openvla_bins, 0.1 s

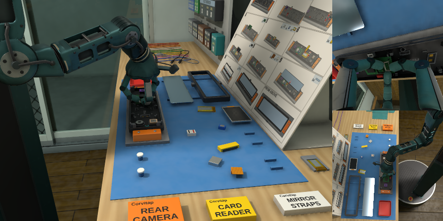R -73 -26 887, -5 85 52, -61 39 -69, 16, tips 0 -19 137, 12 7 134, -14 8 136. Base. Camera 370, -2 -91 -41

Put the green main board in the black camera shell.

128 128 128 128 128 128 2 128 128 128 128 128 128 128 128 128 128 128 128
